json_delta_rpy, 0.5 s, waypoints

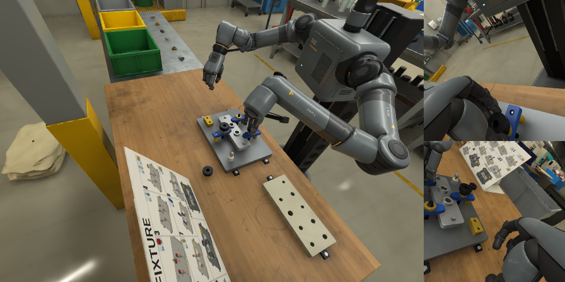R 560 -37 132, 0 0 -100, 64 77 0, 24, tips 17 18 107, 26 74 109, 6 44 75, -13 40 66. L 442 208 101, 1 0 -100, 41 91 0, 30, tips 19 -20 123, 25 -67 125, 6 -66 124, -14 -60 121. Base. Camera 725 693 626, -16 -63 -76, -98 16 7

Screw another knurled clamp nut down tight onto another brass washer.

{"right": {"position": {"x": 0.5, "y": 0.0, "z": -0.4}, "rotation": {"roll": 0.0, "pitch": 0.1, "yaw": 0.0}, "thumb": {"thumb_x": -0.1, "thumb_y": -0.3, "thumb_z": -0.1}, "index": {"index_x": 0.2, "index_y": 0.1, "index_z": 0.0}, "middle": {"middle_x": 0.0, "middle_y": 0.6, "middle_z": -0.6}, "ring": {"ring_x": -0.1, "ring_y": 0.3, "ring_z": -0.3}}, "left": {"position": {"x": 0.8, "y": -0.3, "z": -0.1}, "rotation": {"roll": 0.4, "pitch": 0.1, "yaw": -35.5}, "grip": 0.14, "thumb": {"thumb_x": -0.6, "thumb_y": -29.4, "thumb_z": -9.0}, "index": {"index_x": -2.0, "index_y": 19.6, "index_z": -6.9}, "middle": {"middle_x": 0.0, "middle_y": 8.4, "middle_z": -3.1}, "ring": {"ring_x": -0.4, "ring_y": -0.3, "ring_z": 0.0}}, "base": {"forward": 0.1, "left": 0.0, "turn_left": 0.0}}
